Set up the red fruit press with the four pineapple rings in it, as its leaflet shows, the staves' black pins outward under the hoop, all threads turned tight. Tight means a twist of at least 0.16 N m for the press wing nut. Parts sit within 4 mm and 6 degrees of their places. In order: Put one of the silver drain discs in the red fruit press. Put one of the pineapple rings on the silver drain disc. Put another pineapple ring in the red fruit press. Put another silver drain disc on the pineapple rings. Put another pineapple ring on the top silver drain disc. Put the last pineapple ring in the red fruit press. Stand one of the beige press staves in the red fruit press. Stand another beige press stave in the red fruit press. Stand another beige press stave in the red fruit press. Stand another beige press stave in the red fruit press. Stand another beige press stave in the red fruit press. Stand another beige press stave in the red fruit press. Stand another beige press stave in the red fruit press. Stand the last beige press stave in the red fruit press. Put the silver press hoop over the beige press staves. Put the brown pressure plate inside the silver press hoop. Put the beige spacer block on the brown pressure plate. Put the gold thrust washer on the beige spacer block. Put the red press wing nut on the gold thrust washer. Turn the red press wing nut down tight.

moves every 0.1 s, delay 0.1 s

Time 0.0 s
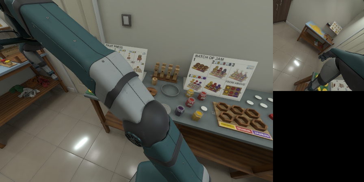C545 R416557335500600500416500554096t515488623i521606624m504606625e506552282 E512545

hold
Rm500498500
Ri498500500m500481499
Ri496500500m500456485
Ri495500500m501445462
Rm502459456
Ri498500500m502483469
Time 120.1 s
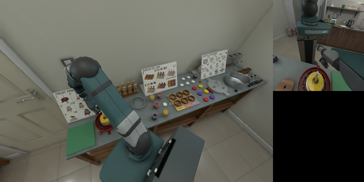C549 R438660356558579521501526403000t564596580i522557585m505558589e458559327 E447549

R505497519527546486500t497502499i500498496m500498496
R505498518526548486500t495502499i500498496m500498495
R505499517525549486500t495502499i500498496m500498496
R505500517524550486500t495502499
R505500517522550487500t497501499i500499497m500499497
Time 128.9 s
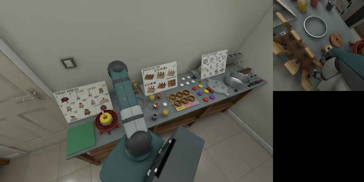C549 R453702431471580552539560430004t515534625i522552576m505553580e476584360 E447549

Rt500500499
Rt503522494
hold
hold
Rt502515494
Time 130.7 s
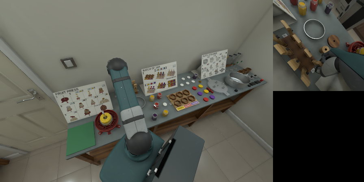C549 R452690427468580550543560433000t519553618i523554576m505554580e477574355 E447549

R488480451498471500500
R488483444498466500500
R489482443497464500500
R492482442497464500500
R495482441497464500500
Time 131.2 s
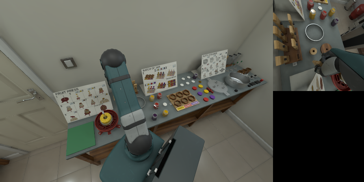C549 R445681400447581524573558463000t519553618i523554576m505554580e477556338 E447549

R498482441497464500500
R501482442496463500500
R505481442496463500500
R507484445496464500500
R507501457497472500500
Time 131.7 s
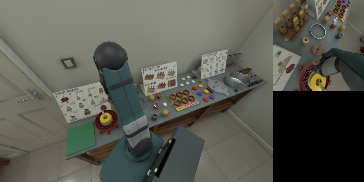C549 R446671367444581482580558514000t519553618i523554576m505554580e483542319 E447549

R505518472498481500500
R503523488499490500500
R502518497
R501511499
R500505500t499502499
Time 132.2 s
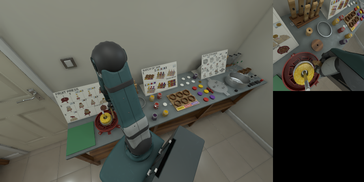C549 R448679356450580467574559532000t519553618i523554576m505554580e480544322 E447549

R500502500t499504497
Rt498503497
hold
Rt499506496
Rt501509495
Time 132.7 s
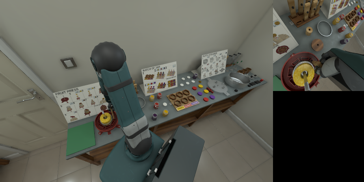C549 R448679356450580467574559532000t517550618i522553576m505553580e480545322 E447549

hold
R500500500
R500504501500501500500
R501508503500502500500t501505499
R500507504t502511495
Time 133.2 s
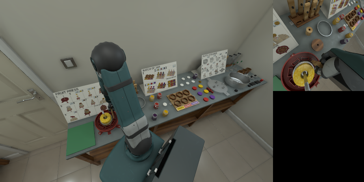C549 R448681357450580468575559530000t518550618i522553576m505554580e479546324 E447549

R499504504t503515492
R499503504
R498505504t503516491
R499505502
R500505500
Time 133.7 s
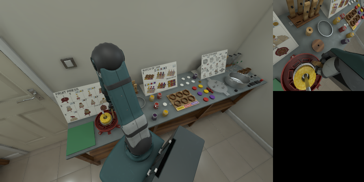C549 R447683359449580468575559530000t518551618i523553576m505554580e478547326 E447549

hold
hold
R500503499
hold
hold
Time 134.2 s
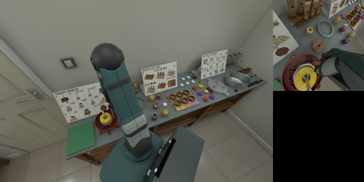C549 R447683358449580469575559531000t520552618i523553576m505554579e478547326 E447549

hold
R501501499t498506497
R501500499t498508495
R501499500t500507495
R501498500t502507495
Rt502508495
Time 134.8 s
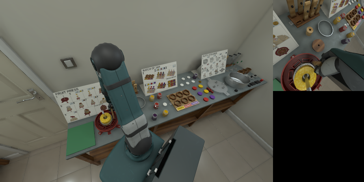C549 R448683358449580468575559530000t519551618i523553576m505553580e478547325 E447549

R500499500t502509494
hold
hold
hold
hold
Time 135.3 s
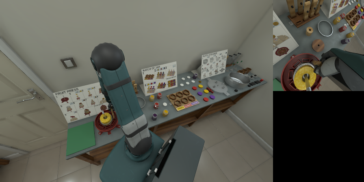C549 R448682358449580468575559530000t521551617i523553576m505553580e478547325 E447549

hold
R500498498500498500500
R501497496500497500500
R501499496500498500500
R500501498500498500500
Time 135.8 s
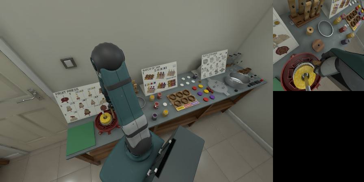C549 R448682357450580467574559532000t521551617i523553576m505553580e479546324 E447549

R499503501
R499503503
R499503504
R499504504
hold
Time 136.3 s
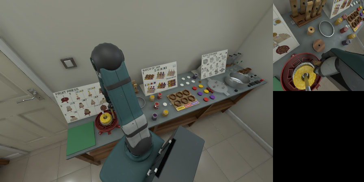C549 R447683358451580466573559533000t521551617i523553576m505553580e478548326 E447549

R500503500
hold
R501500499
hold
hold
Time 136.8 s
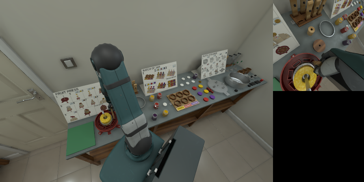C549 R448684358451580466573559533000t521551617i523553576m505553580e477548326 E447549

hold
R500501496502500501500t500502499
R501502493505500503500
R501503492506500503500
R501505493505500503500
